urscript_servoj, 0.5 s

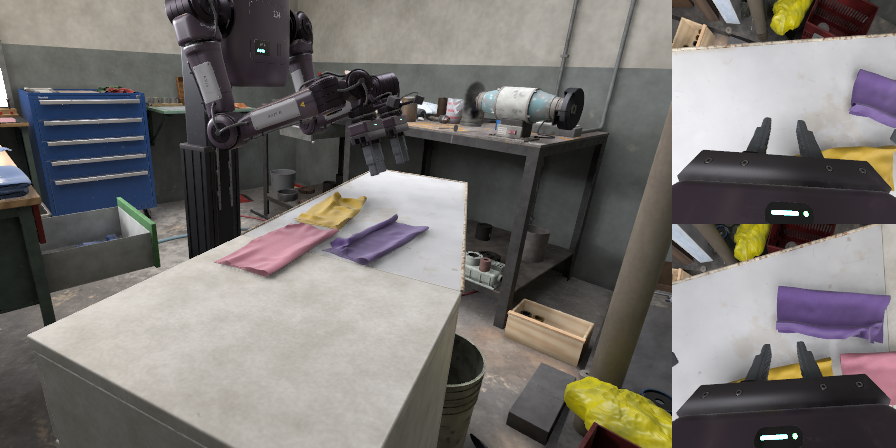R joints 14 -2 -11 101 -37 -96 46, 543 -93 938, 36 0 -93, 1 -100 1, 36. L joints 14 1 -18 102 -22 -96 40, 541 97 936, 35 0 -94, 2 -100 1, 36. Torso joints 791. Base. Camera 928 -1052 1160, -43 84 -34, 88 47 4
servoj([0.2400, -0.0417, -0.1922, 1.7661, -0.6378, -1.6680, 0.8080]) # right
rq_move(171) # right
servoj([0.2383, 0.0088, -0.3056, 1.7811, -0.3839, -1.6671, 0.7054]) # left
rq_move(172) # left
set_torso([0.791])
set_base([0.000, 0.000, 0.0000])

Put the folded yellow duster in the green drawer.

servoj([0.2434, -0.0400, -0.2045, 1.7646, -0.6349, -1.6710, 0.8168]) # right
servoj([0.2320, 0.0076, -0.2941, 1.7872, -0.3868, -1.6655, 0.6974]) # left
set_base([0.005, -0.100, -0.0003])
